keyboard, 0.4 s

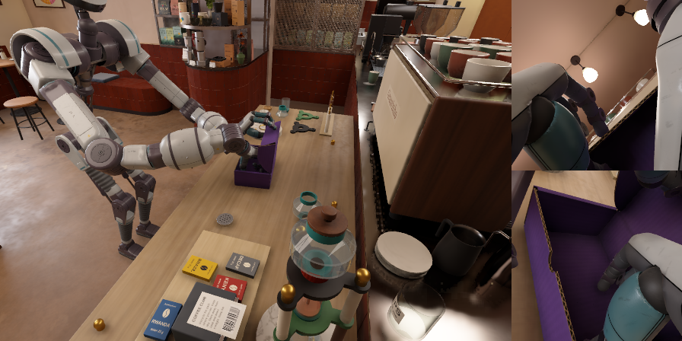R 1 671 951, 1 100 0, 77 -1 63, 52, tips 21 7 152, 21 104 154, 9 54 91. L 84 474 1008, 98 9 -17, -4 96 27, 26, tips 20 -12 153, 34 -65 147, 7 -51 130. Base. Camera 693, 1 57 82, 100 -1 0

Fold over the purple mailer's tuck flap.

R> d4 r23 w1 x4 L> a1 r6 s1 x18 middle 1 4 -5
